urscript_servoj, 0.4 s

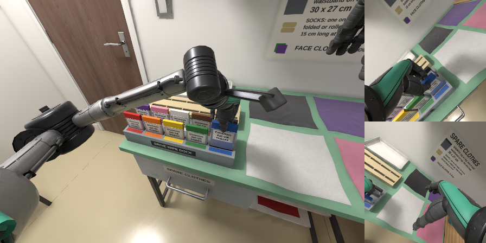R joints 105 41 -52 108 -111 110 -126, 511 -145 1129, 0 0 -100, 100 0 0, 96, tips 15 -12 123, 21 106 124, 4 106 125, -13 107 122, -28 104 102. L joints 83 38 -63 124 50 -91 58, 489 35 948, 5 -2 -100, -96 27 -5, 3, tips 14 -36 124, 20 -57 125, 2 -52 125, -13 -50 122, -28 -51 109. Torso joints 179. Base. Head 20 30. Camera 176 31 1231, 69 30 -66, 33 -94 -7
servoj([1.8276, 0.7216, -0.9043, 1.8776, -1.9355, 1.9142, -2.1987]) # right
rq_move(0) # right
set_thumb([0.015, -0.012, 0.123]) # right
set_index([0.021, 0.106, 0.124]) # right
set_middle([0.004, 0.106, 0.125]) # right
set_ring([-0.013, 0.107, 0.122]) # right
set_little([-0.028, 0.104, 0.102]) # right
servoj([1.4450, 0.6642, -1.0926, 2.1582, 0.8678, -1.5901, 1.0204]) # left
rq_move(247) # left
set_thumb([0.014, -0.036, 0.124]) # left
set_index([0.020, -0.057, 0.125]) # left
set_middle([0.002, -0.052, 0.125]) # left
set_ring([-0.013, -0.050, 0.122]) # left
set_little([-0.028, -0.051, 0.109]) # left
set_torso([0.179])
set_base([0.000, 0.000, 0.0000])
set_head([0.3491, 0.5226])

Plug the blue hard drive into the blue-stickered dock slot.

servoj([1.4253, 0.6692, -1.1063, 2.1631, 0.8432, -1.5748, 1.0251]) # left
rq_move(255) # left
set_thumb([0.012, -0.064, 0.111]) # left
set_index([0.020, -0.041, 0.118]) # left
set_middle([0.004, -0.041, 0.119]) # left
set_ring([-0.013, -0.048, 0.121]) # left
